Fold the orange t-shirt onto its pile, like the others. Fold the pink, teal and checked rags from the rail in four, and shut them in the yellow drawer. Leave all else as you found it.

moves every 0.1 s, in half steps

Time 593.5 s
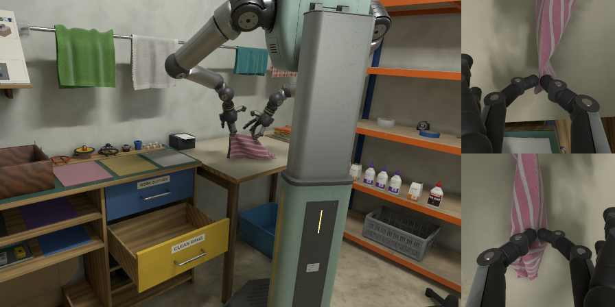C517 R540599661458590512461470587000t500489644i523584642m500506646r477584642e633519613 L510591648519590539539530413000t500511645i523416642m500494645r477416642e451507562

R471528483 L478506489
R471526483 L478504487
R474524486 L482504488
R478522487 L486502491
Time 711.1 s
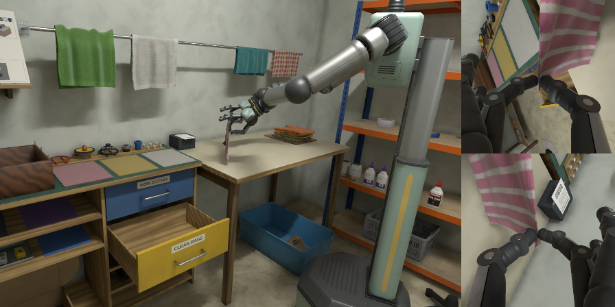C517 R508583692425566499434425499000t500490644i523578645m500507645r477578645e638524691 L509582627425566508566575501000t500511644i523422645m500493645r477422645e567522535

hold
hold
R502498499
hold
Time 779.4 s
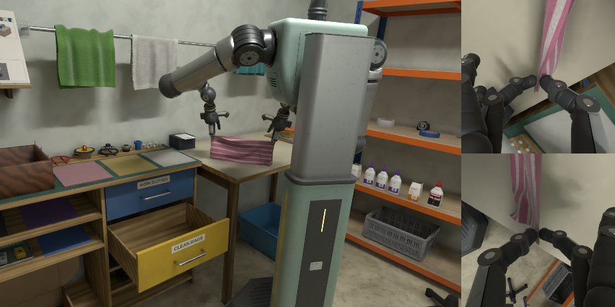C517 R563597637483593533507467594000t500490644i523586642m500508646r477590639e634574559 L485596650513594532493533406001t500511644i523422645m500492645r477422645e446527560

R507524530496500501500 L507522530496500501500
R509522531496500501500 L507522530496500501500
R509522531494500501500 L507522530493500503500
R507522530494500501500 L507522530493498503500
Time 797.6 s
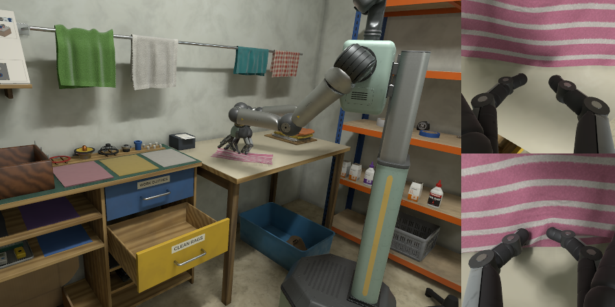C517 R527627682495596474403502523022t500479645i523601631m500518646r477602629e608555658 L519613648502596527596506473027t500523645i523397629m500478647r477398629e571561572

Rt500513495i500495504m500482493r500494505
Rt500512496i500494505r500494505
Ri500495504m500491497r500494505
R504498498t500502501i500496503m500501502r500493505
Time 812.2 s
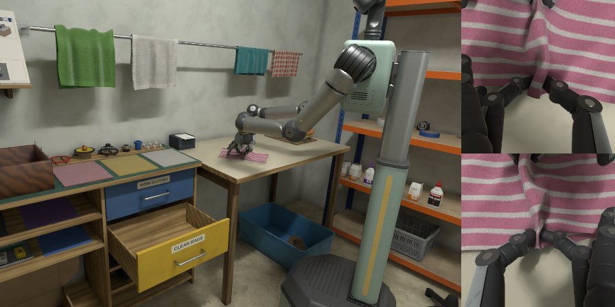C517 R531621685484589458403493521001t500489643i523584643m500507645r477581644e609556657 L526620659504590544598506479002t500512643i523414642m500492645r477422645e575566567

R502472499499500503500t500504499m500494498 L502474499501500502500t500492497
R502472499499500503500r500498501 L502472499501500502500t500491497m500513494
R504472498 L502472499501500502500m500514494
R504476498501498502500t500505499 L501474497502500504500m500515493
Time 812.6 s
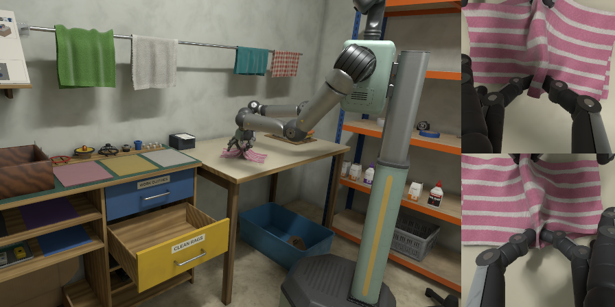C517 R531615686483589458403491521000t500489644i523584643m500507645r477578645e607556654 L526614660502589545597508479002t500512644i523414642m500492645r477423645e577566569

R504478498 L501478497t500490496
R502480499499500503500m500493497 L504482498m500516492
R501486497t500505498 L502486499t500489496m500517492
hold
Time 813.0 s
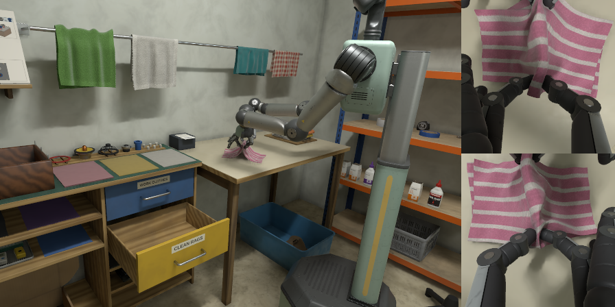C517 R531612685481588457403490521000t500490644i523584643m500508645r477578645e607556652 L526611659501589546597509479002t500511644i523414642m500492645r477423645e578566570

Rm500492497 Lt500489495m500518491
Lt500488495
Lm500519491
Lm500520490e490498494
L502498499501500502500t500488494e472494486
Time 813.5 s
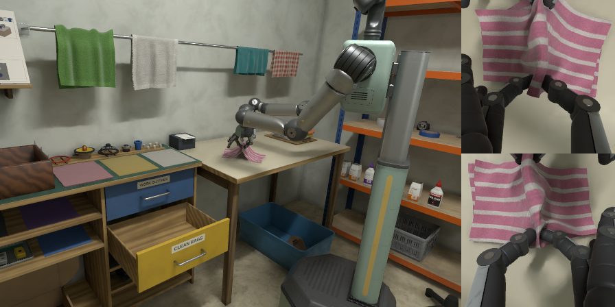C517 R531612685482588457403490521000t500490644i523584643m500508645r477578645e606555652 L526610660501589546597509479002t500511644i523414642m500491646r477423645e577566570

Le454488477
Le448482476
L503498496e449480478
L501496497500500500500e449478478
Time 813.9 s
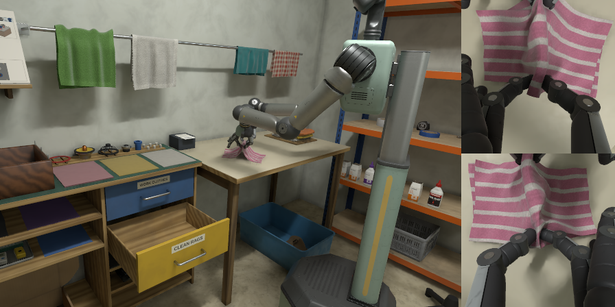C517 R531612685482588457403490521000t500490644i523584643m500508645r477578645e606555652 L526610660501589546597510479002t500511644i523414642m500491646r477423645e568564564

Le450476479
R504496498 Le452472478
Le453470480
Le454468482
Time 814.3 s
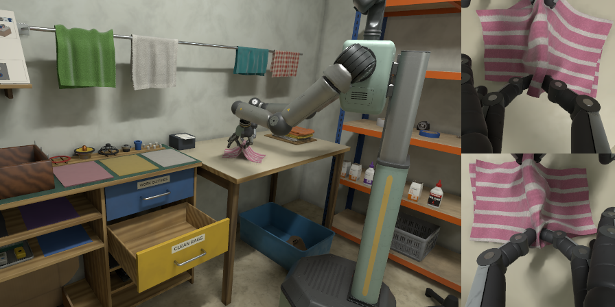C517 R531611685481588457403490521000t500490644i523584643m500508645r477578645e606555652 L526610660500589545597510479002t500511644i523414642m500491646r477423645e558558559

Le455466484
Le458464486
L501496497e459462488
R502498499 Le463460490
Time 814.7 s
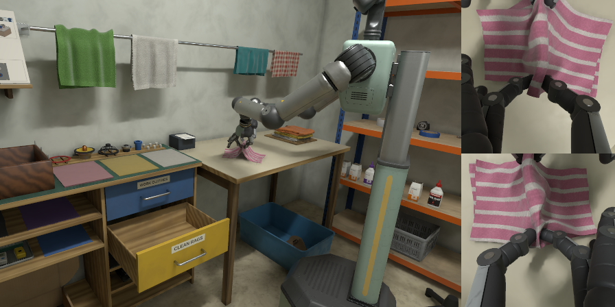C517 R531611685482588457403490521000t500490644i523584643m500508645r477578645e606556652 L526610660501589545597510479002t500511644i523414642m500491646r477423645e549551555

Le465458494
Le471466497
Re503504496
hold
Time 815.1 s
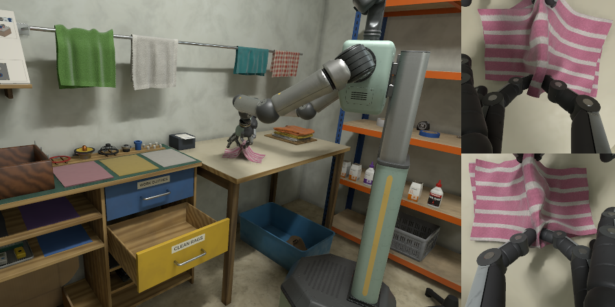C517 R531611685482588457403490521000t500490644i523584643m500508645r477578645e607556651 L526610659501589546597510479002t500511644i523414642m500491646r477423645e543545554

Re503506494
hold
Re504504498
hold
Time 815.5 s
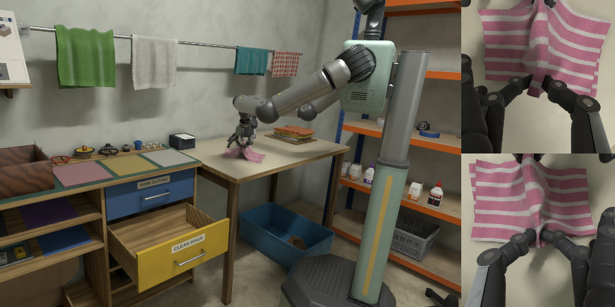C517 R531611685481588457403490521000t500490644i523584643m500508645r477578645e607557649 L526610659501589546597510479002t500511644i523414642m500491646r477423645e543545554

hold
R502498499
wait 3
R504490498501500502500e499496510 L504490498
R504480498e499498507 L504482498501500502500
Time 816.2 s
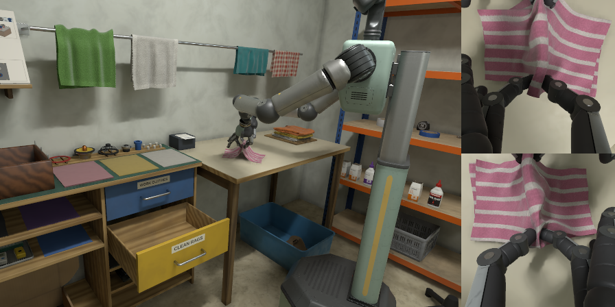C517 R531611685481589457403489521000t500490644i523584643m500508645r477578645e607557648 L526610659501589546597510479002t500511644i523414642m500491646r477423645e543545554

R505472497500502504500e505506502 L504474498501500506500
R506470494501502506500e510508501 L504470495501502506500
R510464493502502508500 L503468496501502506500
R510458493503504510500 L504468498501502506500
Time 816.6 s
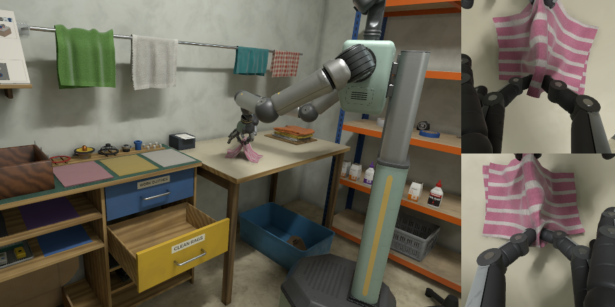C517 R531607685480588458403488521000t500490644i523584643m500508645r477578645e609559647 L526605659498589546597513478002t500511644i523414642m500491646r477423645e542544552

R507464496t500506497m500491496 L505466497503502505500
R505470497502502504500t500505498m500492497 L505468497502502504500
R506470499503502505500 L504468498500502504500
R507468496 L504468498501502506500
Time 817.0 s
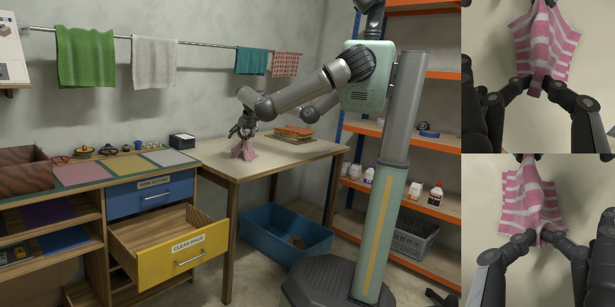C517 R532599685474588460404482523000t500490644i523584643m500508646r477578645e611561646 L527597659495588548596518477002t500511644i523414642m500491646r477423645e541543551

R508470498500500504500 L505470497501502506500
R506474499500502504500 L505474497500502504500
R505480497 L504478498502502504500
R504484498501500502500 L502484499
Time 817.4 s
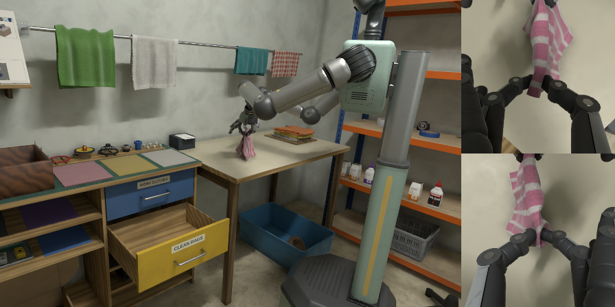C517 R533593684471587461405479524000t500490644i523584643m500507646r477578645e611561645 L528592658492587549595522476002t500511644i523414642m500491646r477423645e540541551

R503490501501500502500 L502490499501500502500
R502494499
hold
hold
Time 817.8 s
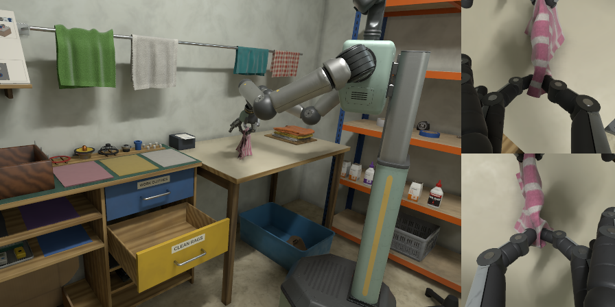C517 R533592684470587461405478523000t500490644i523584643m500507646r477578645e611562645 L527591659492587549594523476002t500511644i523414642m500491646r477423645e540541550

hold
hold
hold
hold
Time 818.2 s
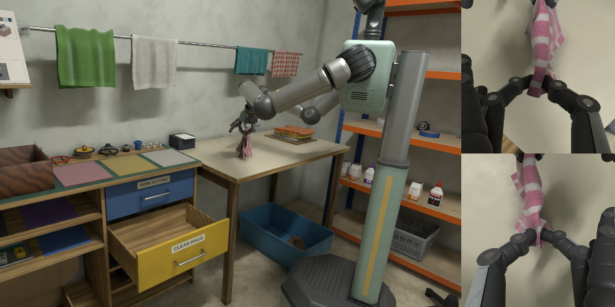C517 R533592684471587461405478524000t500490644i523584643m500507646r477578645e611562645 L527591659492587549594523476002t500511644i523414642m500491646r477423645e540541550

hold
hold
hold
hold
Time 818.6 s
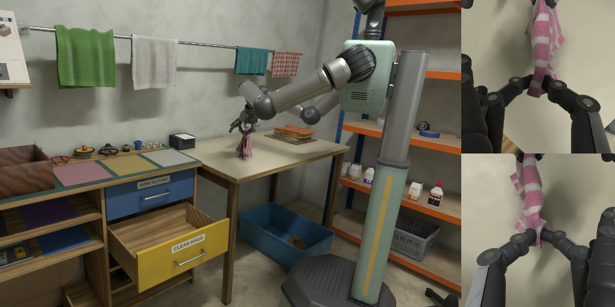C517 R533592684471587461405478524000t500490644i523584643m500507646r477578645e611562645 L527591659492587549594523476002t500511644i523414642m500491646r477423645e540541550

hold
hold
hold
hold
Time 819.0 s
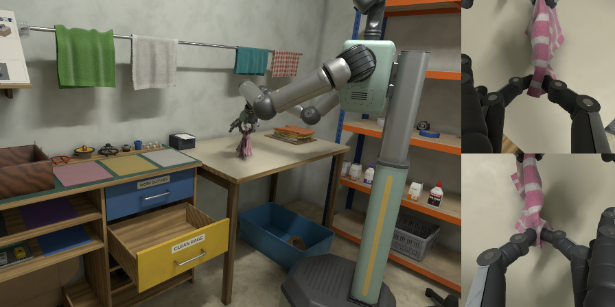C517 R533592684471587461405478524000t500490644i523584643m500507646r477578645e611562645 L528591659492587549594523476002t500511644i523414642m500491646r477423645e540541550

hold
hold
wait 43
R502490499e498490505 L502490499e497486504
R502476499e498476505 L502476499e497472504
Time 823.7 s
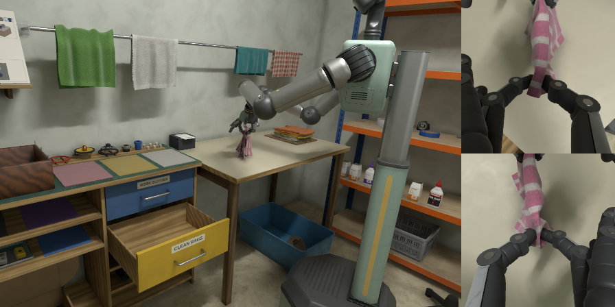C517 R533591684471587461405479524000t500490644i523585643m500507646r477578645e611561645 L528590659492587549594522476002t500511644i523414642m500491646r477423645e540540550

R502460499e497462504 L502460499e499460503
R504448498e496454505 L504450498e498454505
R504448498e496454505 L503448496e498454505
R502456499e496456502 L504456498e500458504
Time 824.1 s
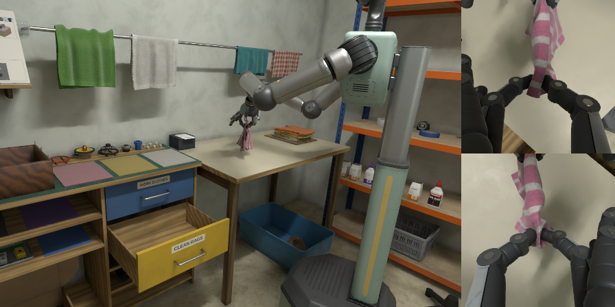C517 R533581684471587461405478523000t500490644i523585643m500507646r477578645e611553646 L528580658492587549594523476002t500511644i523414642m500491646r477423645e539531551

R502460499e496456502 L502460499e500460504
R502458499e497456504 L502458499e500458504
R502458499e497456504 L502458499e500458504
R502462499e496456502 L502462499e502460504
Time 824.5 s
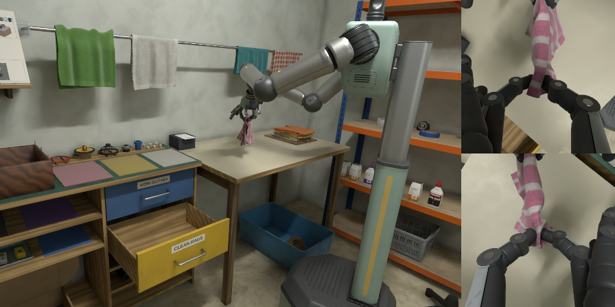C517 R533573684471587461405479524000t500490644i523585643m500507646r477578645e611544646 L527571659492587549594523476002t500511644i523414642m500491646r477423645e539522551

R502472499e497458499 L501474497e503466501
L503488496
hold
L502498499
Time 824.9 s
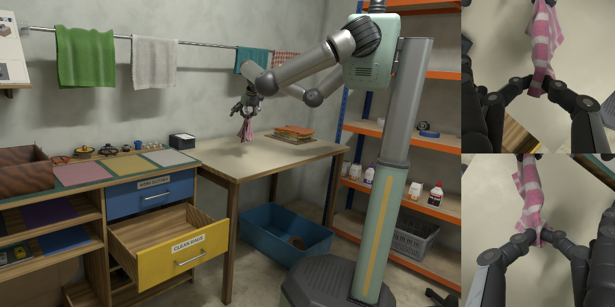C517 R533570684471587461405478523000t500490644i523585642m500507646r477578645e611539645 L528569658492587549594522476002t500511644i523414642m500491646r477423645e540518550

hold
hold
hold
hold
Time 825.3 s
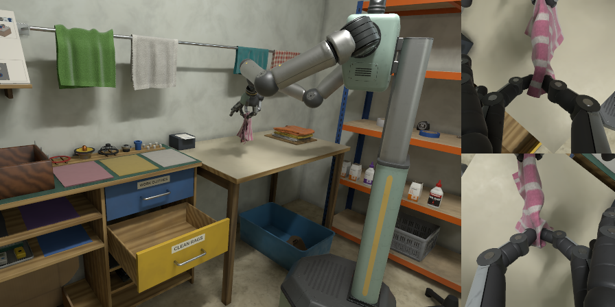C517 R533570684471587461405478524000t500490644i523585642m500507646r477578645e611539645 L527568658492587549594523476002t500511644i523414642m500491646r477423645e539518550

hold
hold
hold
hold
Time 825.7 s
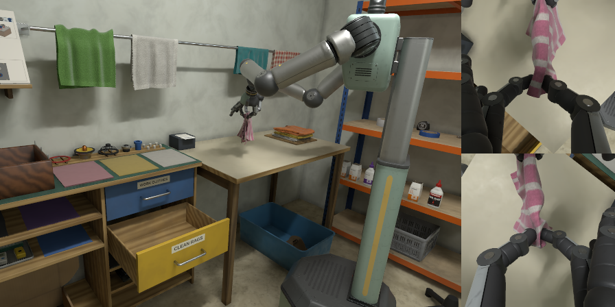C517 R533570684471587461405479524000t500490644i523585642m500507646r477578645e611539645 L527568658492587549594523476002t500511644i523414642m500491646r477423645e539518550

hold
hold
hold
hold
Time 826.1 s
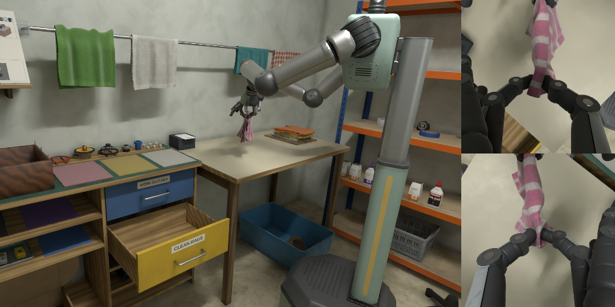C517 R533570684471587461405478524000t500490644i523585642m500507646r477578645e611539645 L527568658492587549594523476002t500511644i523414642m500491646r477423645e539518550

hold
hold
hold
hold
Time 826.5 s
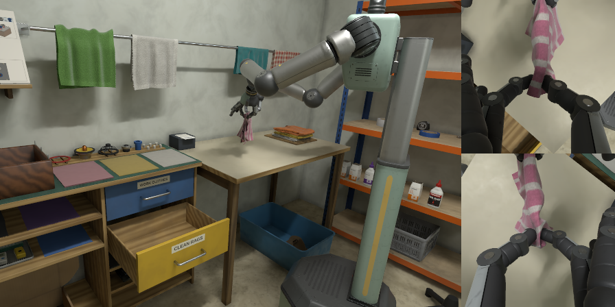C517 R533570684471587461405479524000t500490644i523585642m500507646r477578645e611539645 L527568658492587549594523476002t500511644i523414642m500491646r477423645e539518550

hold
R504498498504502500500 L502498499504500500500
R503498496509502500500 L502500499510502497500
R503498496514502497500 L503500496514502497500
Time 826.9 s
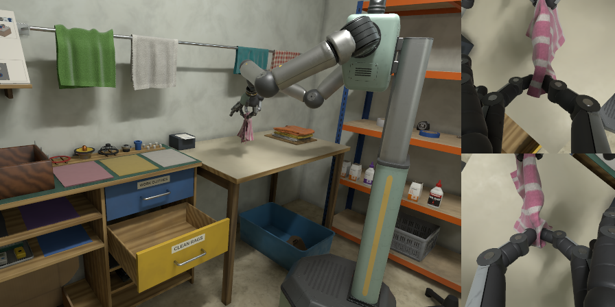C517 R533570684470588464405478524000t500490644i523585642m500507646r477578645e612540645 L527569659493585552595522476002t500511644i523414642m500491646r477423645e540520548

R501498497516502496500 L502500495519502497500
R502500499518504495500 L502502495519504497500
R502502499519504497500 L501504497519504497500
R502502499517504498500 L502504499520504496500
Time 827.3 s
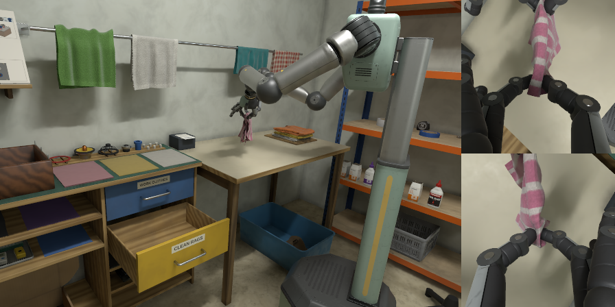C517 R533570684473593475405478523000t500489644i523585642m500507646r477578645e616543646 L527569658496579561595523477002t500511644i523414642m500491646r477423645e542524540

R502502499517504498500 L501506497519504494500
R501504497518502495500 L503506496519502494500
R501504497518502495500 L503506496520502496500
R504504498517504498500 L504508498519504497500
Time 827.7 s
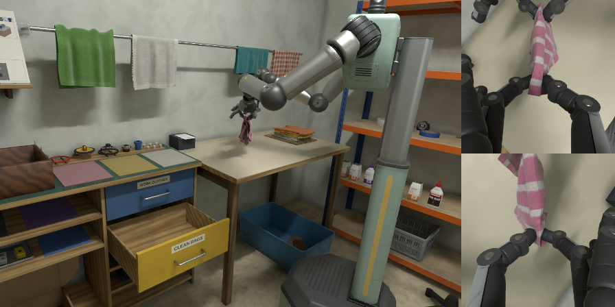C517 R533571684476596490405478522000t500489644i523585642m500507646r477578645e620545649 L528570658501568573595522478002t500511644i523414642m500491646r477423645e545529532

R504506498517504498500 L501508497519504497500
R502506499517502498500 L502508499520502496500
R502506499517502498500 L503508496519502497500
R503508496512502505500 L503508496514502504500
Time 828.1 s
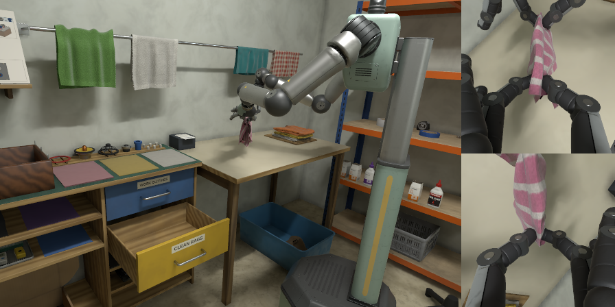C517 R533573684477597503405477521000t500489644i523586642m500507646r477578645e624547653 L528572658505557582595522479002t500511644i523414642m500491646r477423645e549534527

R505510497507502512500 L504508498508502511500
R508512498505500518500 L508512498505500518500
R508512498504500520500 L510512497504500520500
R510514497504500520500 L512516496504500520500
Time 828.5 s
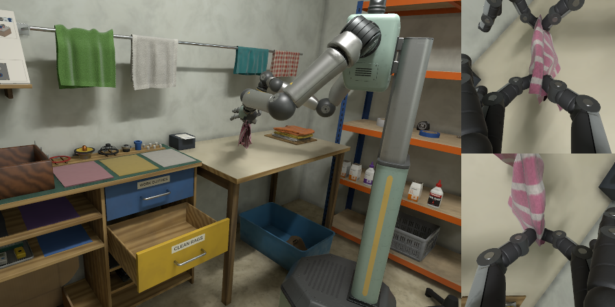C517 R534576684466594507408466520000t500489644i523586642m500507646r477578645e630551647 L528575658499554584592534480002t500511644i523414642m500491646r477423645e552536524

R510516497506500519500 L509516495504500520500
R510520497505500518500 L509520495503500519500
R510516497503502514500 L509518495505500518500
R506508499502502508500 L507510496504500512500
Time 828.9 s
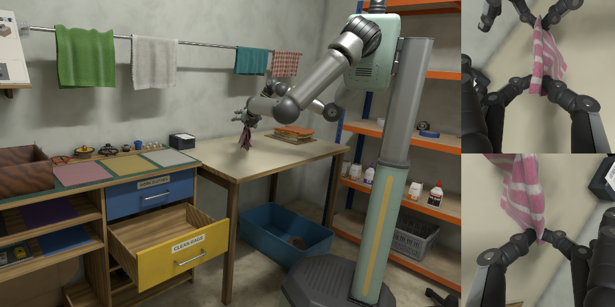C517 R535580683455589510414454520000t500489644i523586642m500507646r477578645e636555636 L530579657492550586586547481002t500511644i523414642m500491646r477423645e555539521

Re508502498
R503498501
Rt500506498m500491496
Rm500492497e506502506
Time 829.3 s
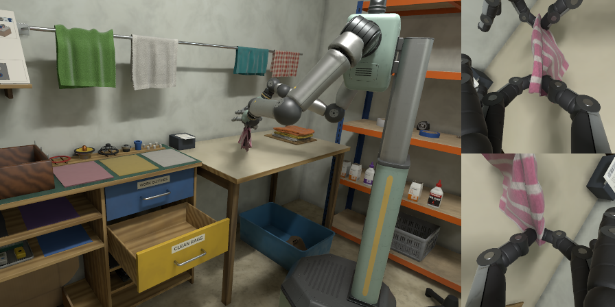C517 R535580683454588510414453520000t500490644i523586642m500507646r477578645e637555636 L530580657491549586585549481002t500511644i523414642m500491646r477423645e556539520

hold
R504502500m500491496 L504500498
R506508499501500506500e512504493 L505506497501500506500
R510514497504500512500e525508484 L507512496502500512500
